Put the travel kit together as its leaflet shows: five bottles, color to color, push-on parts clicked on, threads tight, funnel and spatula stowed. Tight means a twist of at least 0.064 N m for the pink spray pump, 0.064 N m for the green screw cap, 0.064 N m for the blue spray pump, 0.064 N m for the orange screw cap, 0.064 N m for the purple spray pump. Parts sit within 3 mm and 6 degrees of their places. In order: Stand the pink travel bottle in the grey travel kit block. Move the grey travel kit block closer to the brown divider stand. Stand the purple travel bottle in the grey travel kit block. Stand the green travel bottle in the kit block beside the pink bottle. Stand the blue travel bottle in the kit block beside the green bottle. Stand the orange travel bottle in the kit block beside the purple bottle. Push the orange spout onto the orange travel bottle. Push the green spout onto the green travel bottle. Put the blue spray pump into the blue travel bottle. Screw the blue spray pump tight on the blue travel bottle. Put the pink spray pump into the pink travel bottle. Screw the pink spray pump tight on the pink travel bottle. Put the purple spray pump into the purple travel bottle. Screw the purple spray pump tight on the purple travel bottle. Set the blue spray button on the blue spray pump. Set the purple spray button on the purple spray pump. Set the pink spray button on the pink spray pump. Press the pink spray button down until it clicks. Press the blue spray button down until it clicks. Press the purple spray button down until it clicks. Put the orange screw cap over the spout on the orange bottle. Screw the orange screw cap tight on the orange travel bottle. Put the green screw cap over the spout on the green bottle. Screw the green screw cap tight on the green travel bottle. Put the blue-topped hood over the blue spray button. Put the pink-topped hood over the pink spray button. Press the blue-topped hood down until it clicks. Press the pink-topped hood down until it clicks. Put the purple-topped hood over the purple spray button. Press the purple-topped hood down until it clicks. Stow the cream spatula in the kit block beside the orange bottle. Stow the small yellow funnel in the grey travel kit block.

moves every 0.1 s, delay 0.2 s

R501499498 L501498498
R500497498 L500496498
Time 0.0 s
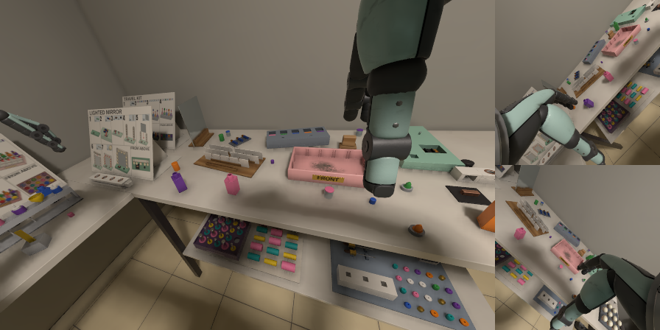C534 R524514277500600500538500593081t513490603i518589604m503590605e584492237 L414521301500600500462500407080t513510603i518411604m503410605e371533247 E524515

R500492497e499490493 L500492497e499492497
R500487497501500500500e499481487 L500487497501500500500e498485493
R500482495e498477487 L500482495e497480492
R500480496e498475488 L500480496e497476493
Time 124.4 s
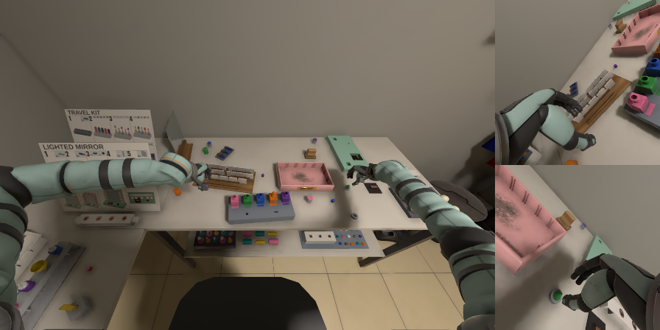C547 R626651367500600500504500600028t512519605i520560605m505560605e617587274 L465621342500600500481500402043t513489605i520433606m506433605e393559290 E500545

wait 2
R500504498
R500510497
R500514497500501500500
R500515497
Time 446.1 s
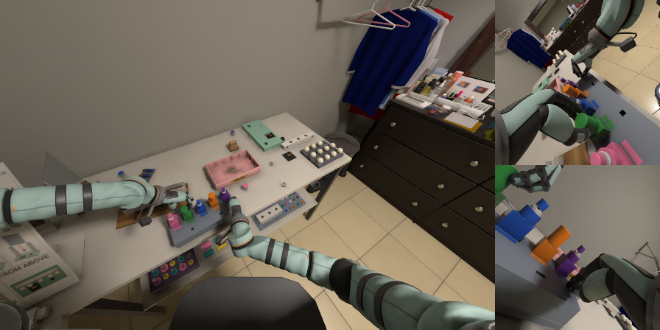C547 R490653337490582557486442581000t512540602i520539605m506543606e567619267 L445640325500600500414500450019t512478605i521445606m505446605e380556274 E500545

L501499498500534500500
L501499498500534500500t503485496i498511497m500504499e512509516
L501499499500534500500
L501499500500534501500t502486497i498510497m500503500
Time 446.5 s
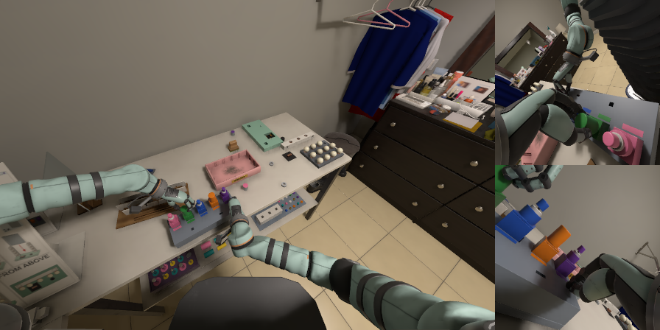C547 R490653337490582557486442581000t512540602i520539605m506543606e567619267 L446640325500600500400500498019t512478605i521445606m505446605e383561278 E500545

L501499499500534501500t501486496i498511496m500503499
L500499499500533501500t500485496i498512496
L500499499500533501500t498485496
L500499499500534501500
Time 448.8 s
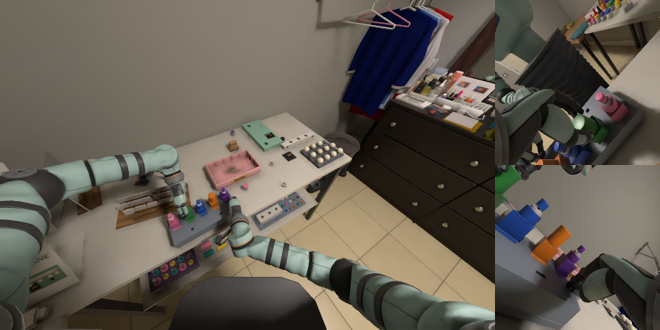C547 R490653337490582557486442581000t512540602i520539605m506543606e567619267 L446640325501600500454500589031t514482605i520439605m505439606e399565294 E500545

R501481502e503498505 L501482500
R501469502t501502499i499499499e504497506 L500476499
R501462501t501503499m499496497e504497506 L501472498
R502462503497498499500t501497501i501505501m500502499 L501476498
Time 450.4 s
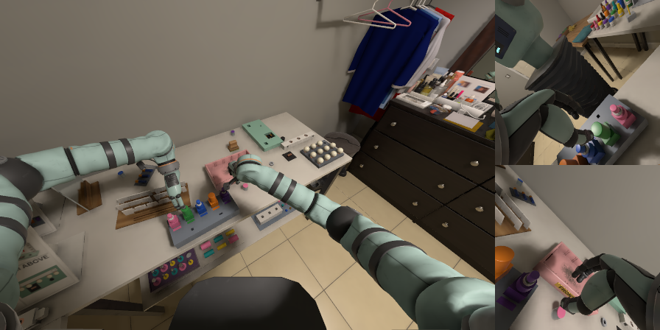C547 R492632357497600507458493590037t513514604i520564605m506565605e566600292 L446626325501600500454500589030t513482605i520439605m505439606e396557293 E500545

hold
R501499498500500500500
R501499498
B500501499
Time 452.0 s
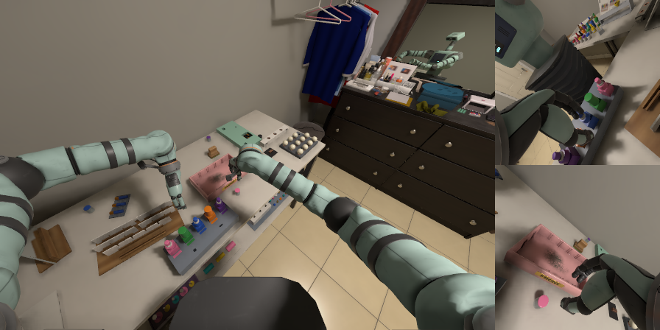C547 R493632359500600500454500589037t513514604i520564605m506565605e566595295 L447626324501600500454501589030t513482605i520439605m505439606e397557293 E500545

hold
hold
hold
hold
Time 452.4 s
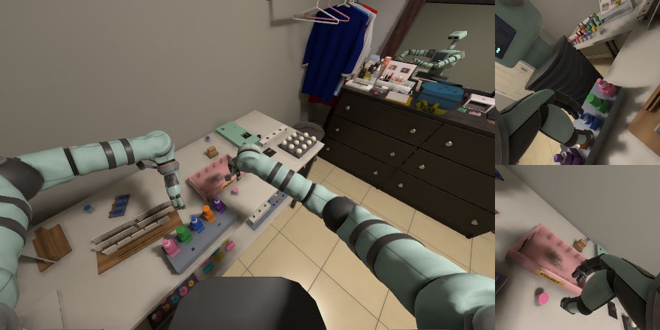C547 R492632360500600500454500589037t513514604i520564605m506565605e564595296 L446626325501600500454501589030t513482605i520439605m505439606e396557293 E500545

hold
hold
Le499515496
Le499528493
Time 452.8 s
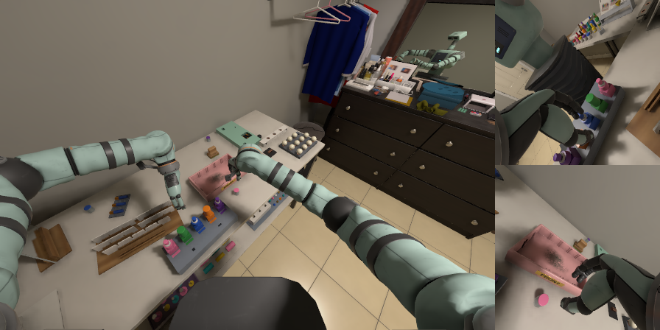C547 R492632360500600500454500589037t513514604i520564605m506565605e564595296 L446626324501600500454500589030t513482605i520439605m505439606e396557293 E500545

Le501530493
Le503530493
Le505531492
Le507530493
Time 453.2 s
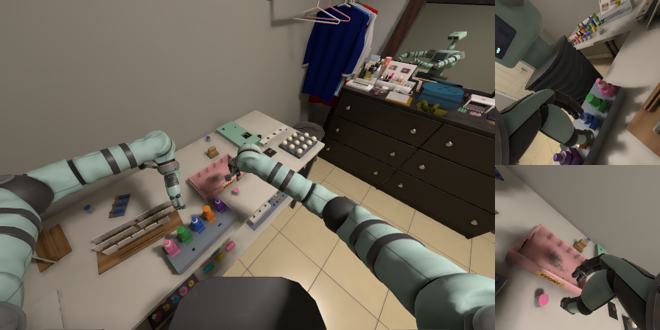C547 R492632360500600500454500589037t513514604i520564605m506565605e564595296 L446626324501600500454501589030t513482605i520439605m505439606e396566290 E500545

Li500501500e509528494
R501504499 L496500499500496500500t499504500i500496500m500496500e505521492
R501513498 L489500500500489500500e496511489
R500523497 L484501501500484501500
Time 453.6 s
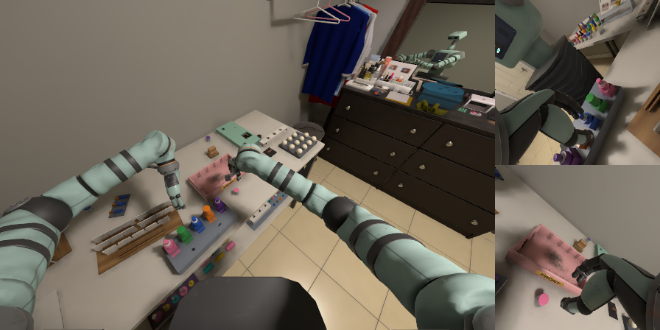C547 R492633360500600500454500589037t513514604i520564605m506565605e564595296 L445626325501600500451501587031t513483605i520439605m506438606e398581285 E500545

R501530497 L482502501500483501500
R501528497 L482501501500482500500
R502522497 L482501501500482500500
R502512498 L482501501501482500500
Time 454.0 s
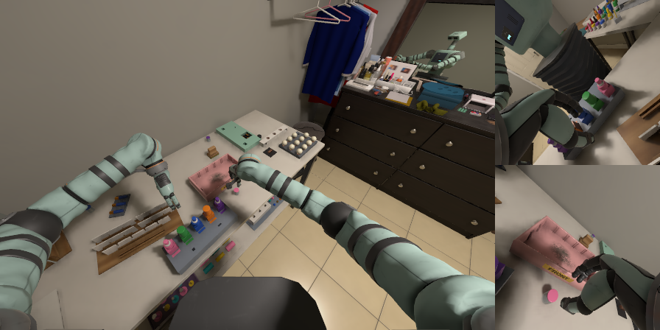C547 R492644359500600500454500589037t513514604i520564605m506565605e563597294 L438627325501600500433501574038t513486605i520435605m506435606e394582281 E500545

L482501501501482500500e493508484
R501499498 L482501501500482500500e494508484
L482502500500482500500e493504485
L482501500500482501500e493502485
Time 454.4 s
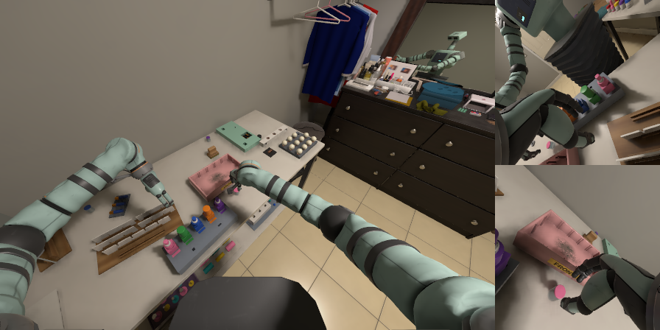C547 R493649359500600500454500589037t513514604i520564605m506565605e562599292 L428628327501600500413501550038t513486605i520435605m506435606e389585271 E500545

L482501501500482501500
L482502501500482500500
L482502501500482500500
L482501501500482500500
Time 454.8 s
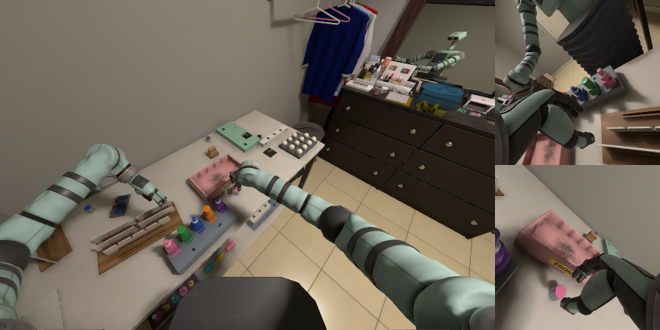C547 R493649359500600500454500589037t513514604i520564605m506565605e562599293 L421630327501600500404501527038t513486605i520435605m506435606e386585266 E500545

L482501501501482500500
L482501501501482501500
L482501501500482501500
L482501501500482500500
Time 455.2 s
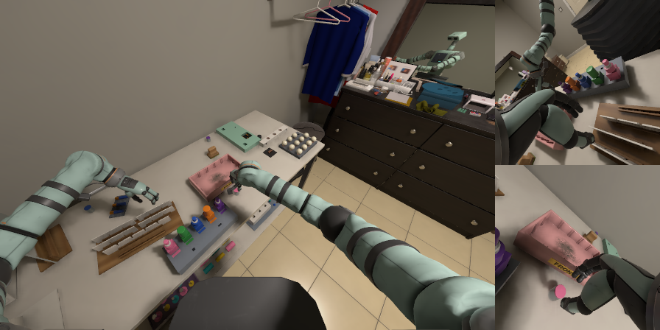C547 R493649359500600500454500589037t513514604i520564605m506565605e562599292 L412631328501600501400501499038t512486605i520435605m506435606e383586259 E500545

L482501501500482500500
L482501501500482500500
L482501501501482500500
L482501501501482501500
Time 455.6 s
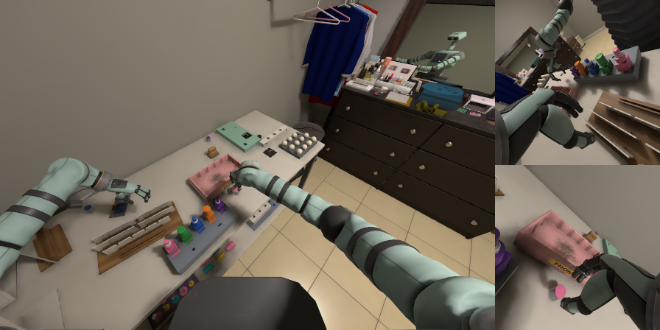C547 R493649359500600500454500589037t513514604i520564605m506565605e563599293 L404632329501600500404501471038t512486605i520435605m506435606e381586254 E500545

L482501501500482501500
L482501501500482500500
L482501501500482500500
L481501501500481501500
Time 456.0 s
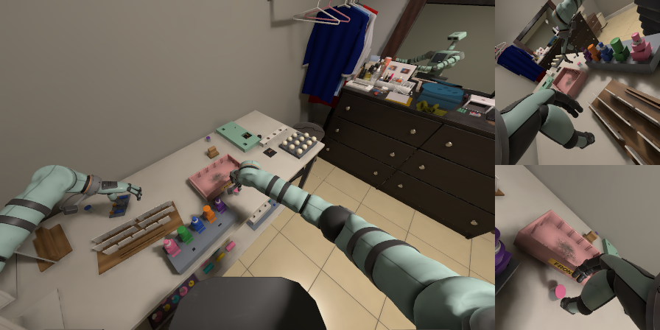C547 R493649359500600500454500589037t513514604i520564605m506565605e563599293 L394634330501600500418501442038t512486605i520435605m506435606e379585247 E500545

L481501501500482501500
L482500501501482500500
L482501500501482500500
L482501501500482501500
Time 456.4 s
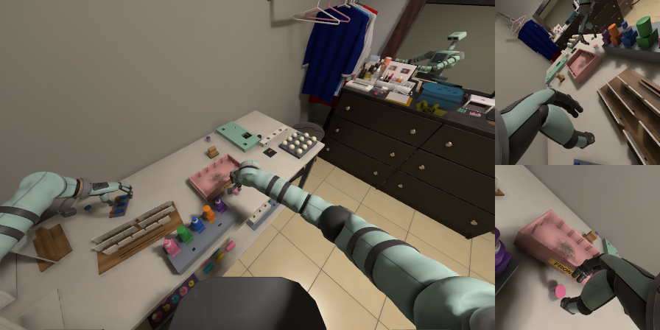C547 R493649359500600500454500589037t513514604i520564605m506565605e563599293 L386635331500600500435500424038t512486605i520435605m506435606e379585244 E500545

L482501501500482501500
L482501501500482500500e501503496
L482501501500482500500
L483501501501482501500
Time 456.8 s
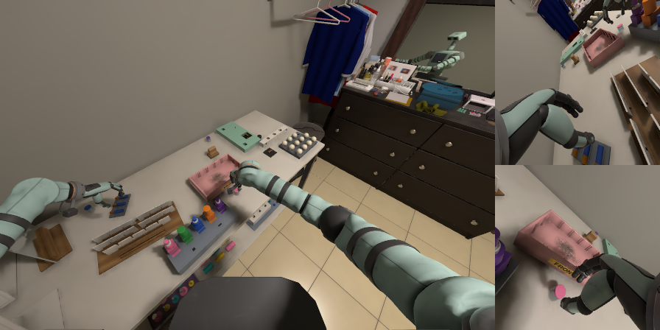C547 R493649359500600500454500589037t513514604i520564605m506565605e563599293 L376636332500600500462500407038t512486605i520435605m506435606e378585240 E500545

L482501501501482501500
L482501501500482500500
L482501501500481500500
L482500502500481501500
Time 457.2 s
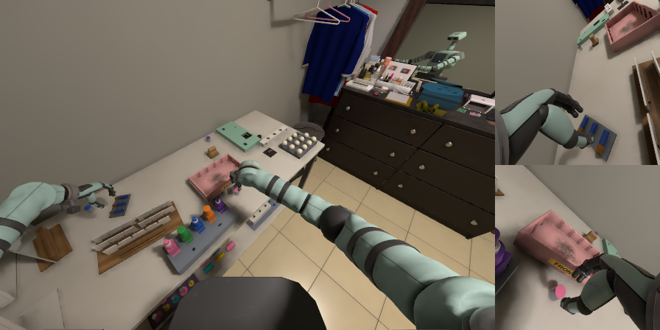C547 R493649359500600500454500589037t513514604i520564605m506565605e563599293 L369637333500600500486500401038t512486605i520435605m506435606e378585239 E500545

L482500501500482501500
L482501501500482500500
L482501501500482500500
L482501501500482501500
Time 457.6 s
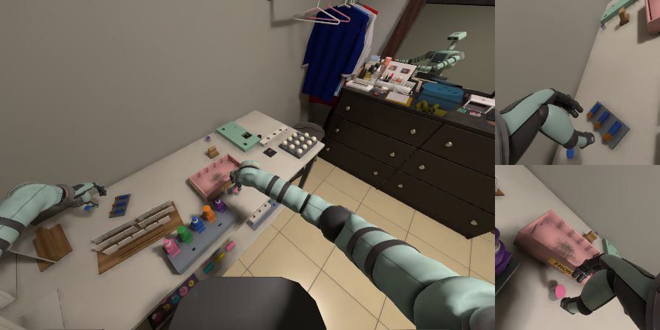C547 R493649359500600500454500589037t513514604i520564605m506565605e563599293 L360639334500600500515500401038t512486605i520435605m506435606e378584240 E500545

L482501501501482501500
L482500501501482501500
L482500501500482501500
L482501501500482500500
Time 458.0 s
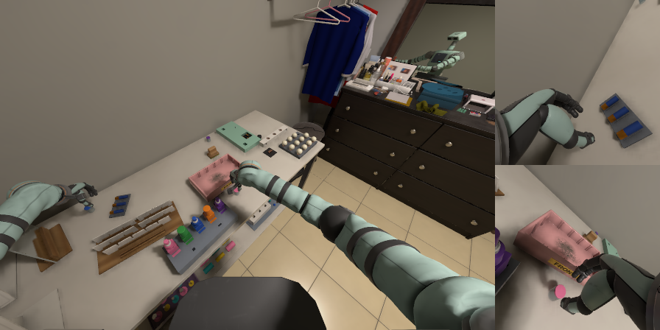C547 R493649359500600500454500589037t513514604i520564605m506565605e563599293 L352640335500600501542500409038t512486605i520435605m506435606e379585242 E500545

L482501501500482500500
L482500501500481501500
L482500501500481501500
L483504501500483501500
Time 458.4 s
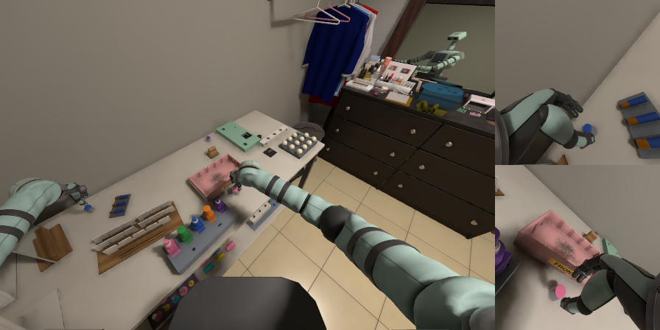C547 R493649359500600500454500589037t513514604i520564605m506565605e563599293 L343641336500600500566500425038t512486605i520435605m506435606e380587247 E500545

L484508501500485501500
L489511500500489500500
L496514499500494500500
L500510499
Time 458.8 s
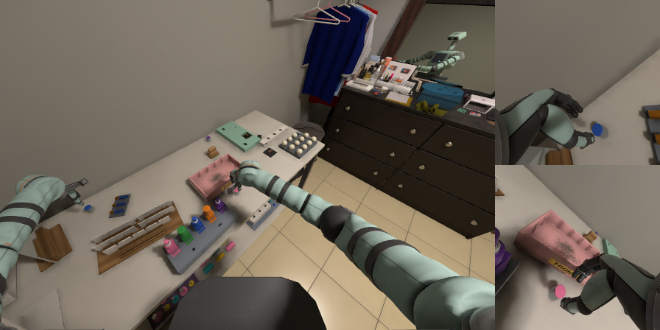C547 R493649359500600500454500589037t513514604i520564605m506565605e563599293 L335645337500600500582500443038t512486605i520435605m506435606e383588255 E500545

hold
hold
hold
L501498499
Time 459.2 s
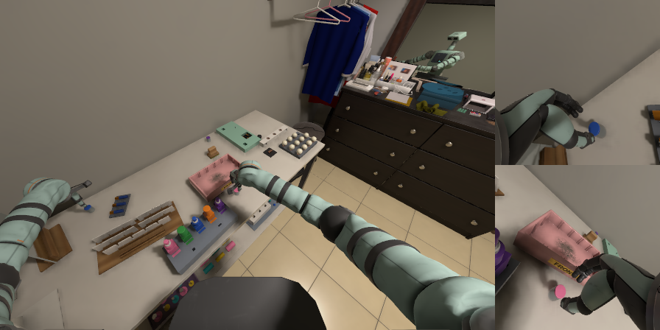C547 R493649359500600500454500589037t513514604i520564605m506565605e563599293 L334649337500600500584500446038t512486605i520435605m506435606e385590258 E500545

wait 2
R500499499 L501499499
R500505500 L501505498
R499511500 L500511498
R499515500 L500515499
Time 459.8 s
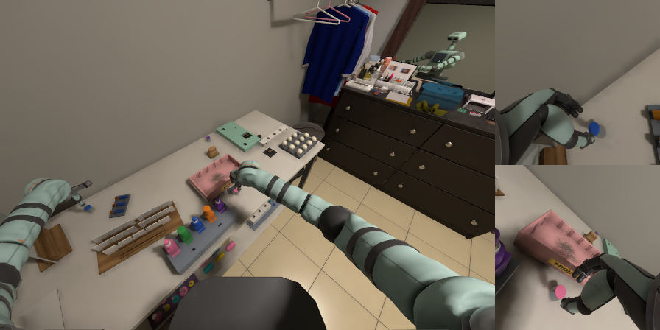C547 R493650359500600500454500589037t513514604i520564605m506565605e562599293 L334650337500600500584500446038t512486605i520435605m506435606e386590258 E500545

R501517500501501500500 L501516499500500501500
R501515499 L502514499
R501511498 L502510499
R501505498 L501505499
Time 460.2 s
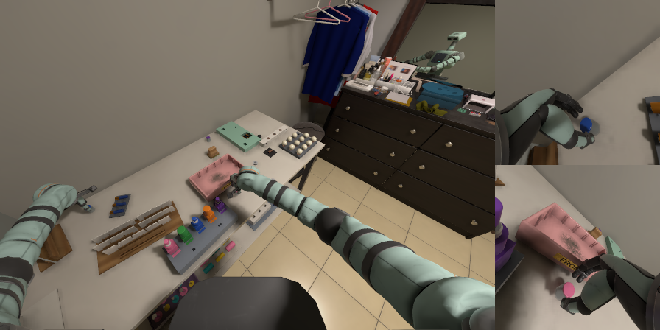C547 R492657359500600500455500589037t513514604i520564605m506565605e560600292 L334657337500600500584500446038t512486605i520435605m506435606e388591261 E500545

R501500499
hold
hold
Rt500503500i500497500m500497500 Lt500495500i500503500m500504500
Rt500505500i500495500m500494500 Lt500493500i500505500m500506500
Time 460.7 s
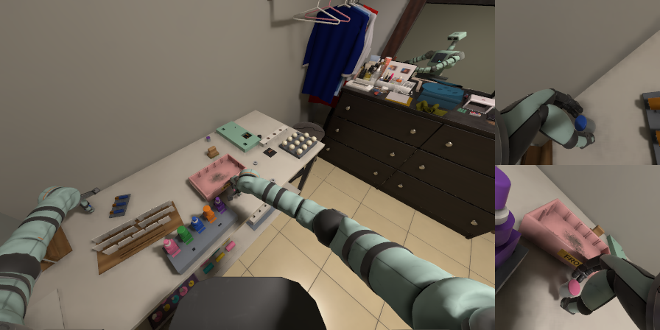C547 R492659359500600501455500589037t513514604i520564605m506565605e559601291 L334660337499600500584501446038t512486605i520435605m506435606e389592263 E500545

Ri500495500 Li500505500m500506500
Rt500504500i500495500m500494500 Lt500494500i500505500m500506500
Rt500504500i500495500m500494500 Lt500494500i500505500m500506500
Ri500495500m500494500 Li500505500m500506500
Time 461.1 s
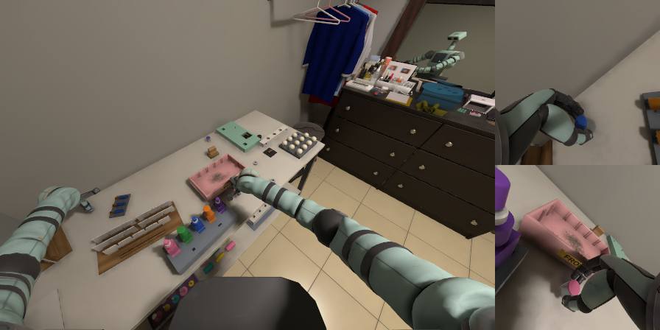C547 R492659359500600501455500589028t513519604i520560605m506559606e559601291 L334660337499600500584501446027t513480605i520440605m505441606e389592263 E500545

Rt500503500i500495500m500494500 Lt500500499i500506500m500501499
Rt500499500i500495500m500499500 Li500506500
Ri500494500 Lt500495499i500501500m500503499
Rt500503500i500499500m499497499 Lt501489498i500501499m500506499
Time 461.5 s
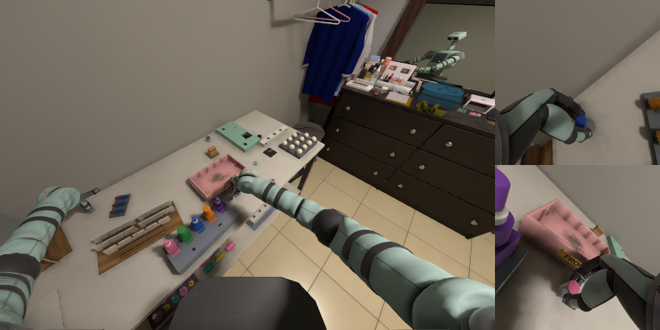C547 R492659359500600501455500589021t513521605i520554606m506554606e559601291 L334659337499600500584501446021t513478605i520445606m506444606e389592263 E500545

Rt501509498i499499499m499495498 Lm500505499
Rt501508499 Li499503499
Rt501508499i500498499 Lm499506498
Rt500507499i500497499
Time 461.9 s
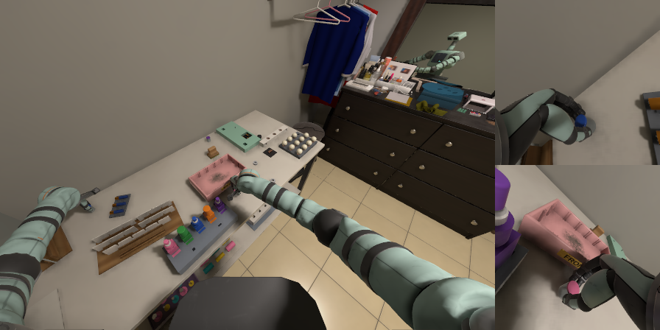C547 R492659359500600501455500589019t513521604i520553606m505553605e559601291 L334659337499600500584501446019t513476605i520445605m506445606e389592263 E500545

Lt500491498
Li500504499m500506498
Rt500508498 Lt500490498
R501497499i499497499 L502496499
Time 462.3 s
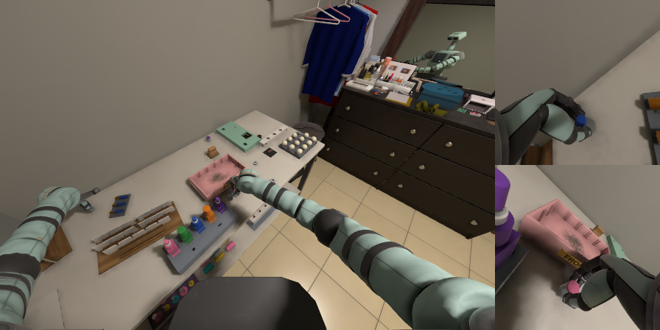C547 R492659359500600501455500589019t513521605i520553605m505553605e559601291 L334659337499600500584501446019t513476605i520445606m505445606e389592263 E500545

R501488499 L502488499
R501477498i499496499m500496499 L502479499
R500466495 L506471498500501500500
R497458491m500495498e508494506 L514467498500502500500t500489497m500507497
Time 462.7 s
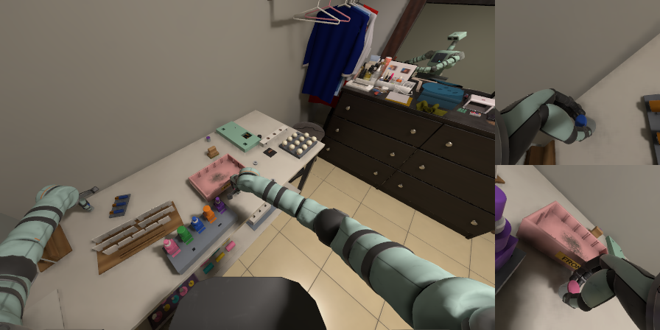C547 R492656359500600501455500589019t513521604i520553605m505553605e559601291 L334656337499600500584501446018t513476605i520445605m505445606e388592261 E500545

R492455483t500509498 L529474498500505500500i499505499
R488456475 L543483498500507499500
R487456472e499495505 L550488499500507499500
R486455471e502482515 L552490499500507500500
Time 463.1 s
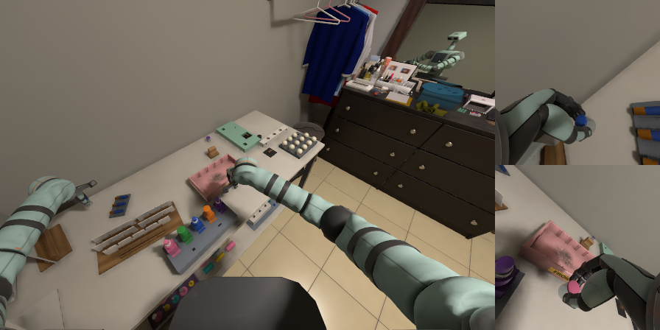C547 R489638354500600501455499589019t513521604i520553605m505553605e563599293 L343645336499600500581501442018t513476605i520446606m505445606e384591253 E500545

R486455471e501476519 L553490499500508500500
R487456471e497473519 L553490499500508499500
R486456470e494469520 L552490499500508499500
R486455470e491465520 L552490499500508499500
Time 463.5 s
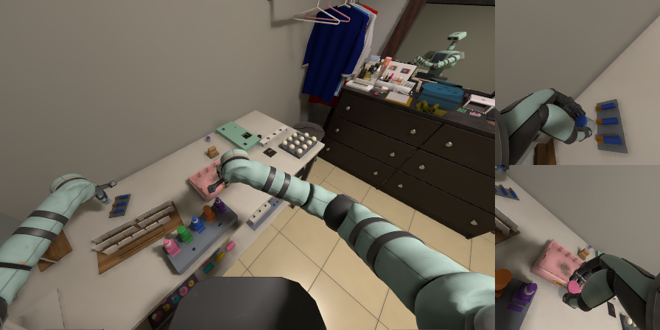C547 R483619341500600501455499589019t513521604i520553605m505553605e564593297 L366641336499600500574501433018t513476605i520446606m505445606e385595246 E500545

R486455471e489460520 L552491499499508499500
R486455471e485461516 L552490499499508499500
R486455470499499500500e483457514 L553490499500507499500
R486455470e483451513 L552489499500507500500
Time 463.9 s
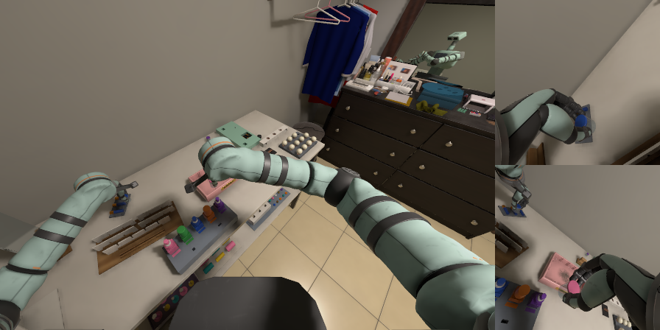C547 R477599329500600501455499589019t513521604i520553605m505553605e560578306 L388637336499600500565501424018t513476605i520446606m505445606e388599245 E500545

R487456471499500500500t499510498 L551489499500508500500e512509512
R487455471 L552490499500508499500e514509514
R487455471 L552490499500508499500e517511516
R487457471 L551490498500508500500e520512517
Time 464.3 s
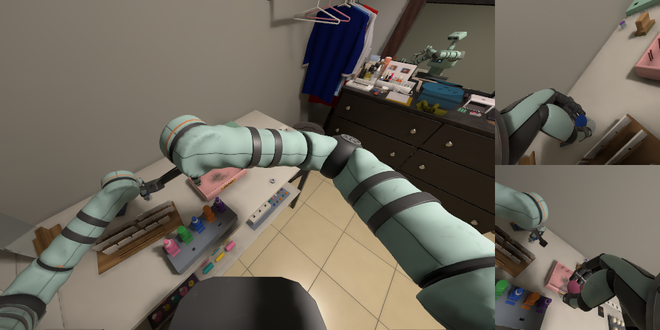C547 R470580316500600501454499589019t513522604i520553605m505553605e553559311 L411633336499600500556501417018t513476605i520446606m505445606e393604249 E500545

R488459474 L551489498500507500500e523512518
R490463476 L551489499500507499500
R493472481e490465492 L551490499500508499500e515507510
R495481488e495472493 L551490499500508500500e530509519
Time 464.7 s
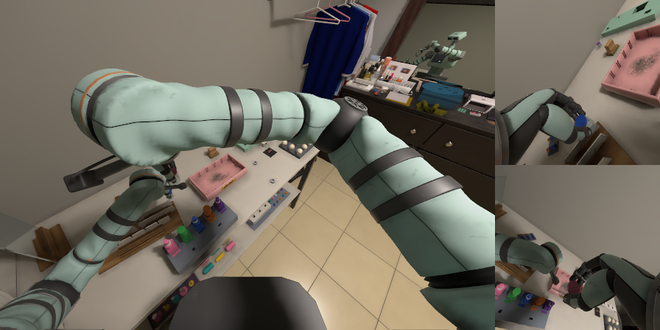C547 R464562304500600501454500589019t512522605i520553605m505553605e544539310 L434629336499600501546501411018t513476605i520446606m505445606e402609256 E500545

R498490494e498485496 L552489499499507500500e536512520
R501497498 L552490499499507500500
L551489499500508500500
L550490498500508499500
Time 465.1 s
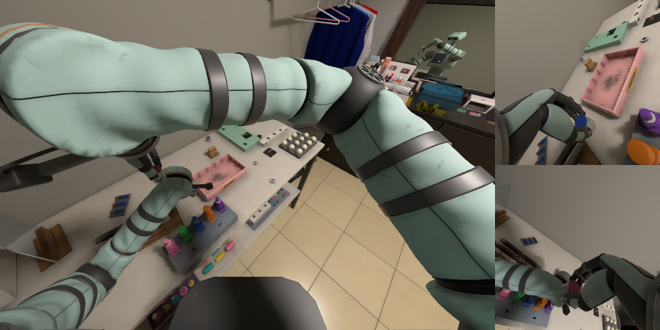C547 R462555300500600500454500589019t512522605i520553605m505553605e541527307 L456625336500600500536500407018t513476605i520446606m505445606e416613265 E500545

L546491498500507499500e530500515
L541491498500506500500e525497514
L531493498500505500500e520497510
L521495499e513498507
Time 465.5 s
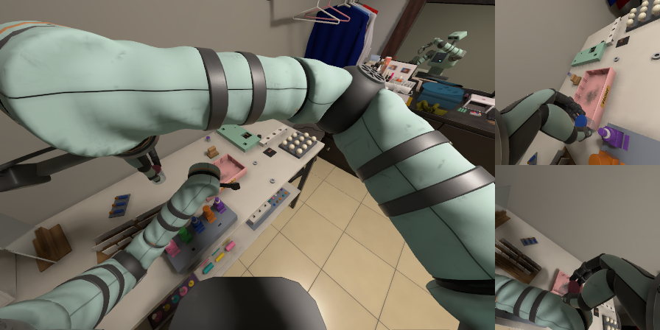C547 R462555300500600500454500589019t512522605i520553605m505553605e540526307 L477622335500600500525500403018t513476605i520446606m505445606e431615271 E500545

L510497499500501499500e506499504
L503498499e500500501
Le499500500
hold
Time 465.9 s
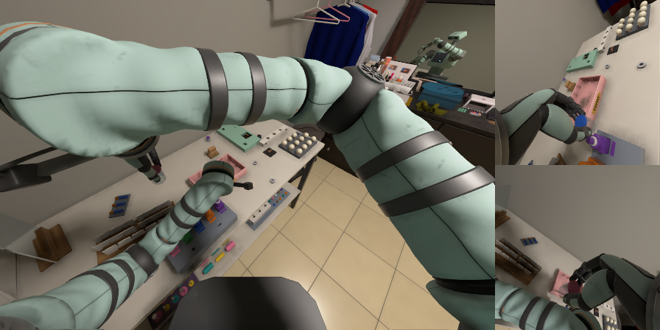C547 R462555300500600500454500589019t512522605i520553605m505553605e540526307 L485620335500600500521500402018t513476605i520446606m505445606e438614274 E500545

B500500501
B497500511
B491501527
B486501544
B482501555
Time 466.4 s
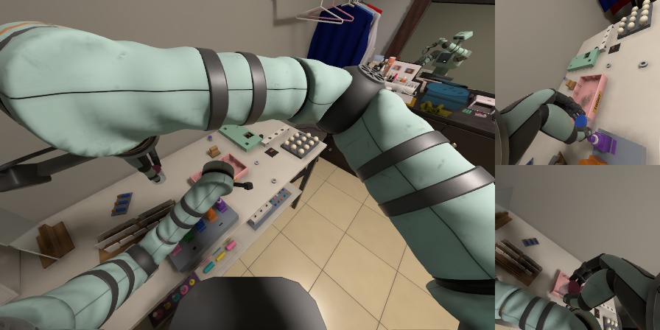C547 R462555300500600500454500589019t512522605i520553605m505553605e541526306 L485620335500600500521500402018t513476605i520446606m505445606e438614275 E500545

B481501559
B482501554
B486501544
L503500502500500501500 B491501528
